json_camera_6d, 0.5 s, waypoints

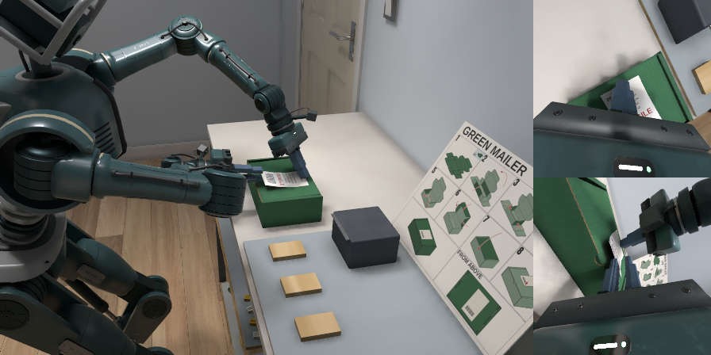R -24 -9 1236, 97 3 26, 15 -86 -48, 12. L 95 -11 1261, 42 88 23, -49 43 -76, 0. Base. Camera 1479, 0 -87 -49
{"right": {"position": [-0.024, -0.009, 1.236], "rotation": [-0.208, -0.506, 0.837, 0.151, -0.862, -0.484], "gripper": 0.012}, "left": {"position": [0.095, -0.011, 1.261], "rotation": [0.763, -0.209, -0.612, -0.488, 0.434, -0.757], "gripper": 0.000}, "base": [0.000, 0.000, 0.000]}

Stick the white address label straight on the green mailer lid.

{"right": {"position": [-0.063, 0.020, 1.237], "rotation": [-0.346, -0.658, 0.669, 0.401, -0.748, -0.529], "gripper": 0.012}, "left": {"position": [0.095, -0.006, 1.265], "rotation": [0.768, -0.200, -0.609, -0.488, 0.434, -0.757], "gripper": 0.000}, "base": [0.000, 0.000, 0.000]}
